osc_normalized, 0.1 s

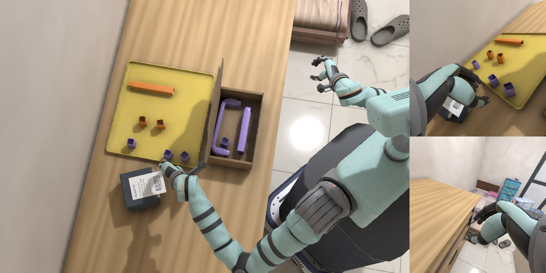R 391 -149 931, 51 24 -83, 61 -78 15, 33, tips 13 16 104, 18 62 105, 4 62 105. L 444 422 890, 12 -30 -95, -92 -38 1, 32, tips 13 -17 104, 18 -62 105, 3 -61 105. Base. Camera 39 591 2567, 24 -18 -95, -64 -76 -2

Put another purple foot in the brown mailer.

[0.000, 0.000, 0.000, 0.000, 0.000, 0.000, 0.18, 0.000, 0.000, 0.000, 0.000, 0.000, 0.000, 0.000, 0.000, 0.000, 0.106, -0.005, -0.010, -0.044, -0.020, -0.013, 0.21, 0.000, 0.000, 0.000, 0.000, 0.000, 0.000, 0.000, 0.000, 0.000, 0.000, 0.000, 0.000]
